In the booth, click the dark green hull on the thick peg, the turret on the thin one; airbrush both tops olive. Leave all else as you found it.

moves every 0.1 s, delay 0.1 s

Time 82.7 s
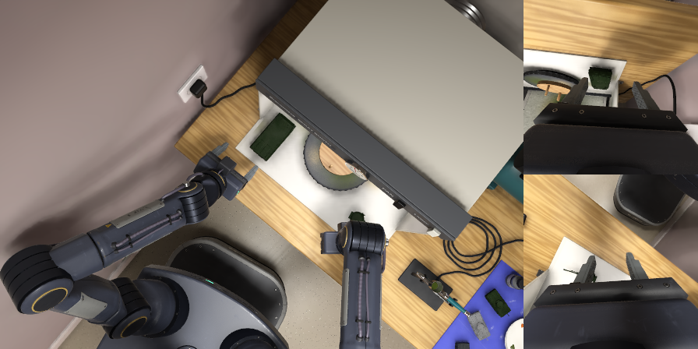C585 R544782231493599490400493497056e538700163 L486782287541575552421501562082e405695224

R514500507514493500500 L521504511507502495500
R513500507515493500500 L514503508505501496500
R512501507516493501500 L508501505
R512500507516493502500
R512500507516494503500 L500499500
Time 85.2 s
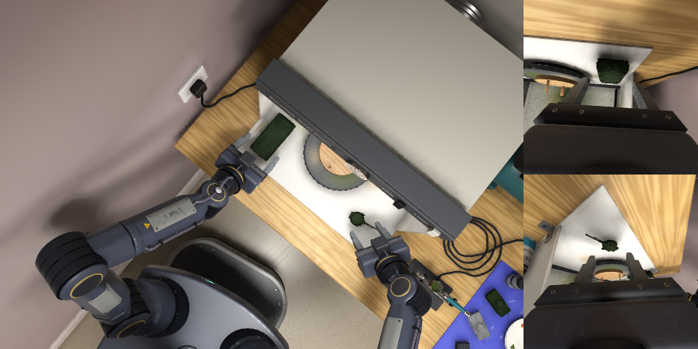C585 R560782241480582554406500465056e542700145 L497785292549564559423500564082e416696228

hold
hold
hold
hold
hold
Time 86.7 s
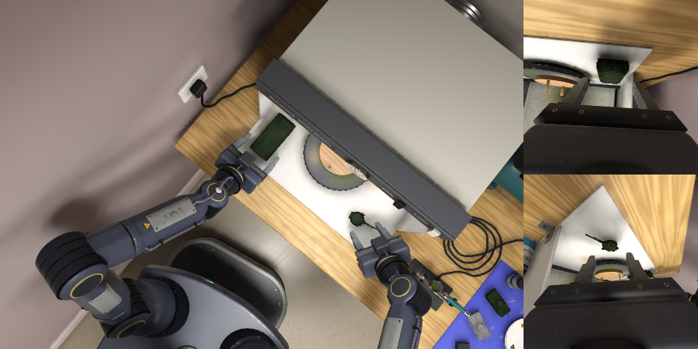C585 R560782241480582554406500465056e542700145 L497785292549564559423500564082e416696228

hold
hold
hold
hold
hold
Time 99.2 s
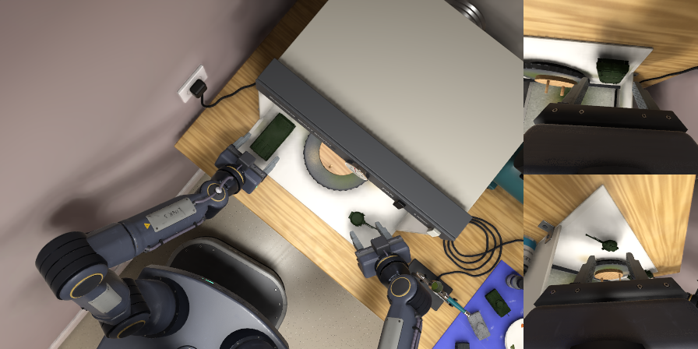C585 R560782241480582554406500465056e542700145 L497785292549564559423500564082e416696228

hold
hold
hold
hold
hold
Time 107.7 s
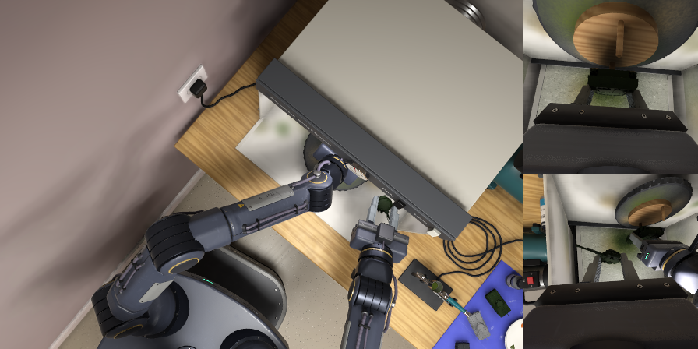C585 R567758257528553580406500533035e527693144 L555778297549564559423499564055e457714237

L499523500497499502500
L499526500496499503500
L499527500
hold
L499528500
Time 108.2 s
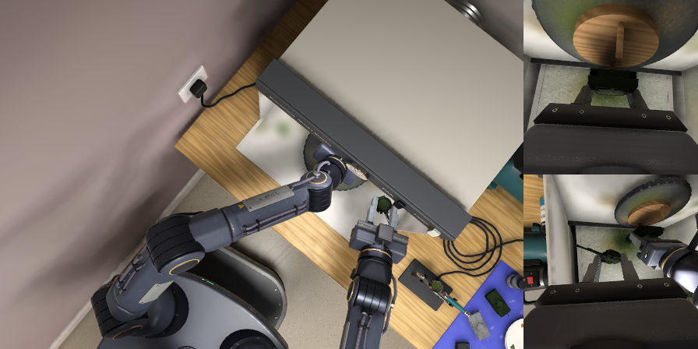C585 R566758257528553580406500533035e527693144 L555778297549563559423500564055e457714236

hold
L499526500
L499524500
L499519500497500503500
R500500501 L499514500498500502500
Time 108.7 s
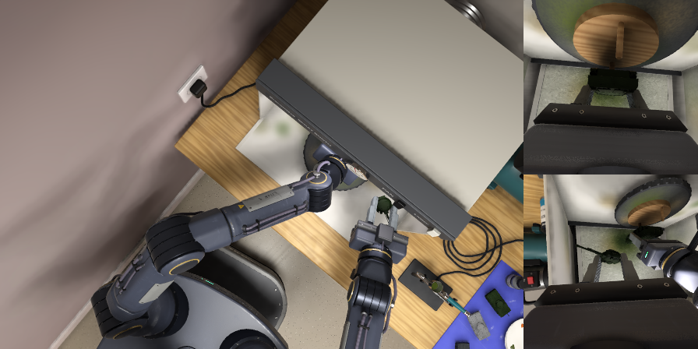C585 R566758257528553580406500533035e527693144 L555778297549564559423500564055e457714236

L499508500
L499503500499499501500
L499500499
L499498499
hold
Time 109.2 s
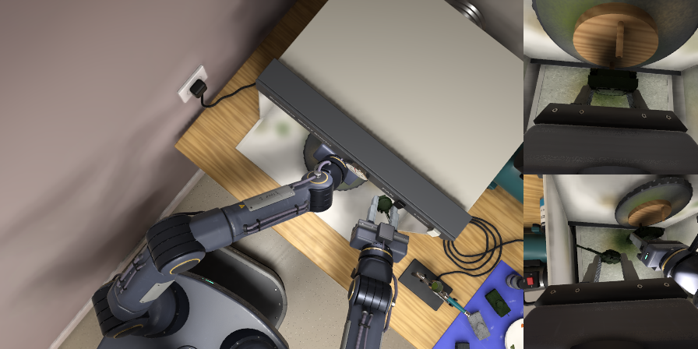C585 R567759258528553580406500533035e527693144 L555778297548564559423499564055e457714236

hold
L498497500
hold
hold
hold
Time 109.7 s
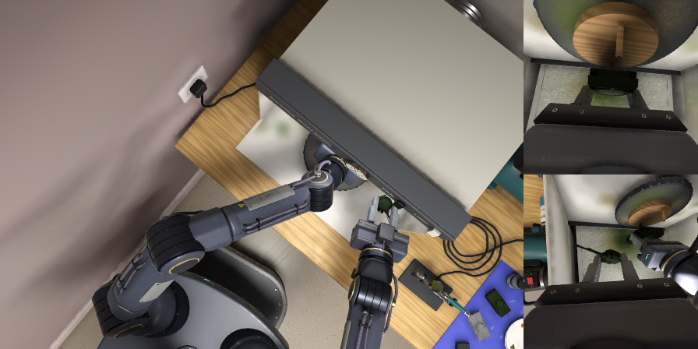C585 R567758258528553580406500533035e527693144 L555777297548565559423500563055e456714236

hold
hold
hold
hold
hold
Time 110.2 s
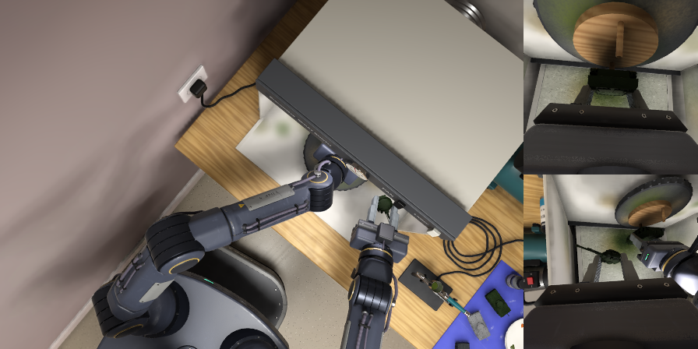C585 R567758258528553580406500533035e527693144 L554777297548565559423500563055e456714236

hold
hold
hold
hold
hold
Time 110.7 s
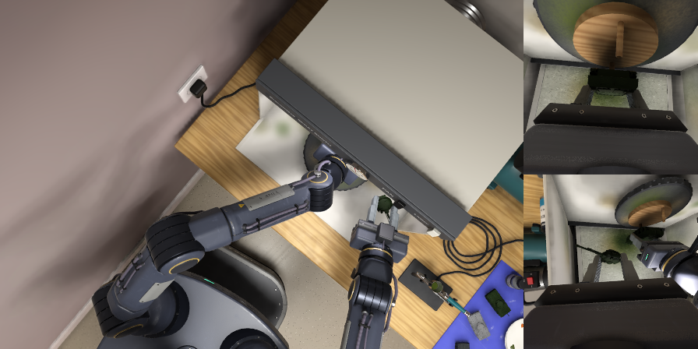C585 R567758258528553580406500533035e527693144 L554777297548565559423500563055e456714236

hold
L499500500
L499501500
hold
L499500499500500500517
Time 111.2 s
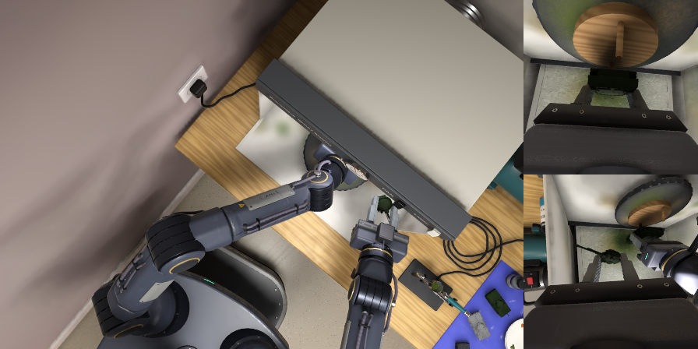C585 R567758258528553580406500533035e527693144 L555778297548565559423500563055e457714236

hold
hold
hold
hold
hold
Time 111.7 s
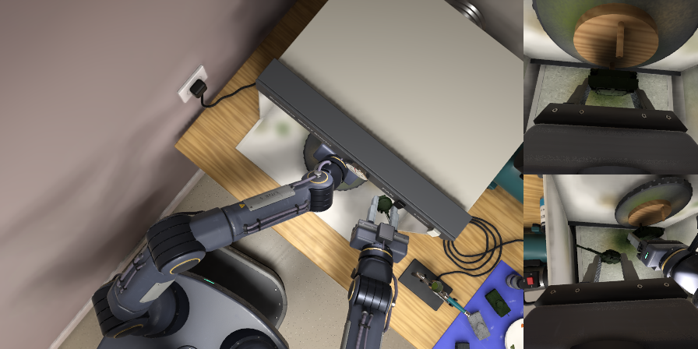C585 R567758258528553580406500533035e527693144 L555778297548565559423500563072e457714236

hold
L498497498
L496495496
L493490493501501499500
L490485490
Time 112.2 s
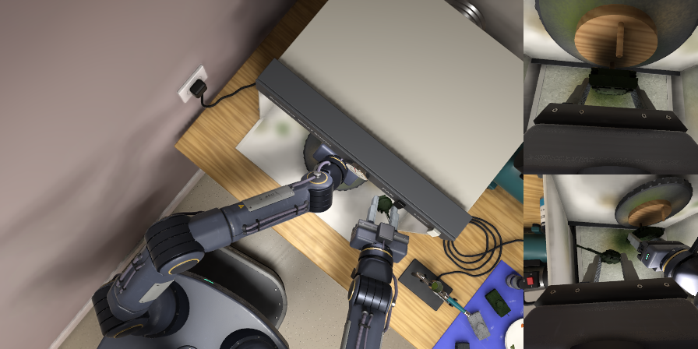C585 R567758258528553580406500533035e527693144 L554777296548565559423500563072e456713236

R497500501499501501500 L486479485501502499500
R494502503498502501500 L482476480501504498500
R489505506497504502500 L477474479502508496500e464478492
R486507509495507503500 L474476480503510494500e459479493
R482508513493509504500 L469480485504512493500
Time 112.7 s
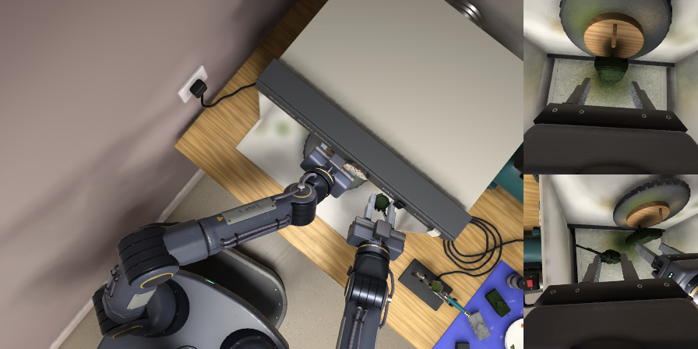C585 R565760259529556578407499536035e524692147 L546767288555561557427501569072e444704231

R479508514492510505500 L468486491504513493500
R481508512493510504500 L471493498504511494500
R485507509494508503500 L476499503503508496500
R487507507495506503500 L480503503502508497500e491495491
R486507509495506504500 L478504506502508496500e500493481
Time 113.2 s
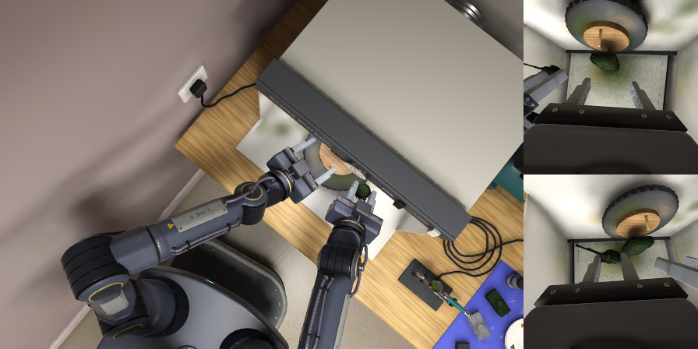C585 R556764265537567564414498551035e510691161 L532760285572550548443503582072e426696227

R482509512493508505500 L471504510504510494500e500494484
R478510514492510505500 L463504515505512493500e491499499
R478511516492510505500 L459506517505513493500e486503512
R481510516493509504500 L462507515504513493500
R486509515495507503500 L468506512503511494500
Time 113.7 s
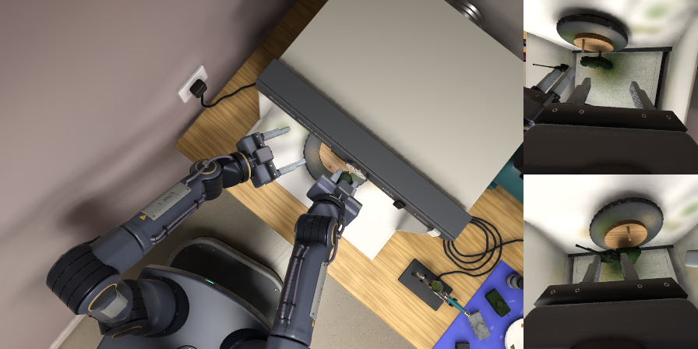C585 R546769273540578549423499564035e502694174 L515763291585539536461502592072e421695223

R489508515497504502500 L474505509503509495500
R494506513498502502500 L483503505502506497500
R498503510 L490501503501504498500
R500501505 L496499501501502499500
R500501503
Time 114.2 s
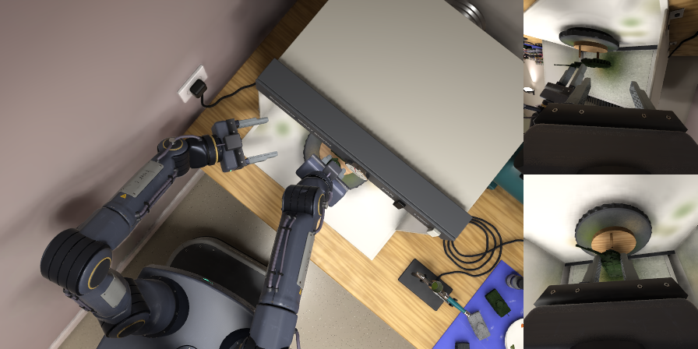C585 R541774280540582541429500570035e498699185 L502766296592531524475500597072e418697230

hold
hold
hold
hold
L501499498
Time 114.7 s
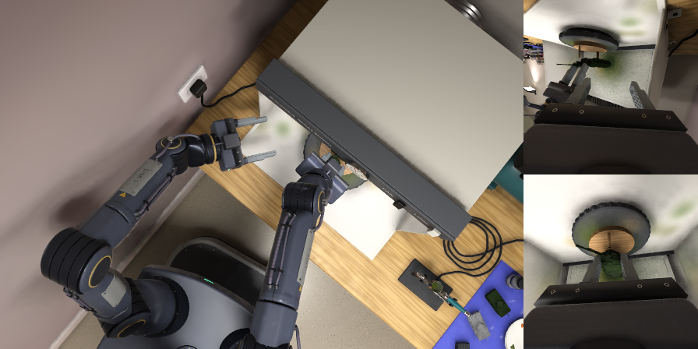C585 R541774281540582541428500570035e498700186 L502766296592531524475500597072e418697230

R501498499 L502499498
hold
hold
hold
hold
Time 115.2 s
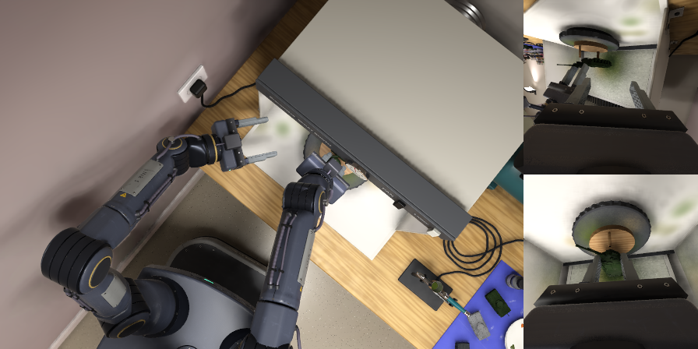C585 R541774281540582541428500570035e498700186 L503766296592531524475500597072e418697230

hold
hold
hold
hold
hold
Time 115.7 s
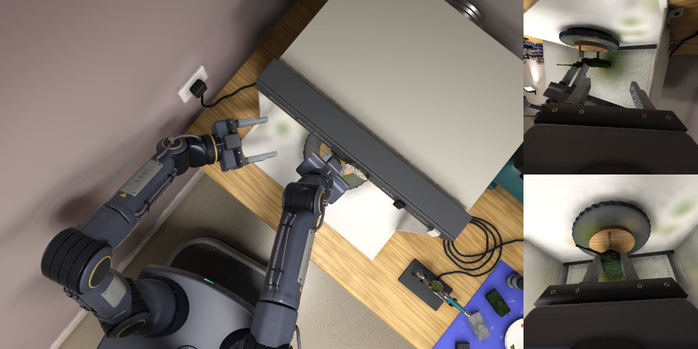C585 R541774281540582541428500570035e498700186 L503766296592531524475500597072e418697230

hold
hold
hold
hold
hold
